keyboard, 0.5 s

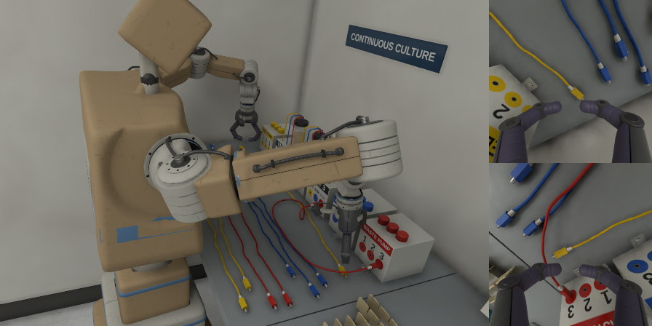R 299 589 680, 14 99 -5, 31 0 95, 24, tips 0 -21 130, 0 20 130. L 45 589 1353, 3 99 14, -98 0 21, 24, tips 0 21 130, 0 -20 131. Base. Camera 635, 3 46 89, 100 -7 0

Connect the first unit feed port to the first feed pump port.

R> a1 f2 s6 i2 e16 j4 L> a8 f2 w3 k4 q20 x1
